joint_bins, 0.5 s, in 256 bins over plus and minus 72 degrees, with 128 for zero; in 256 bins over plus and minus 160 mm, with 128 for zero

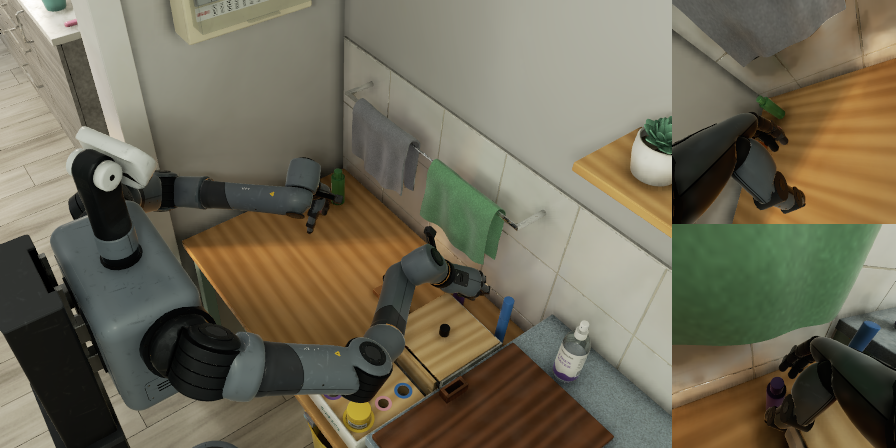R joints 56 29 -67 62 24 -54 117, 772 -110 87, 30 37 -88, 72 -70 -5, 55, tips 17 11 124, 27 83 125, 6 83 125, -13 40 67. L joints 32 45 -40 107 25 -102 82, 575 235 139, -16 -2 -99, -77 -62 13, 68, tips 17 -4 124, 27 -89 125, 6 -89 125, -13 -40 67. Torso joints 663. Base. Camera -88 -843 1354, 40 59 -70, 83 -56 0

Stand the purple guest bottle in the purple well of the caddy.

129 121 126 116 127 134 128 146 128 128 128 128 128 128 128 128 128 128 128 128 128 128 128 128 128 128 128 181 128 128 128 128 128 128 128 128 128 128 128 128 128 128 128 128
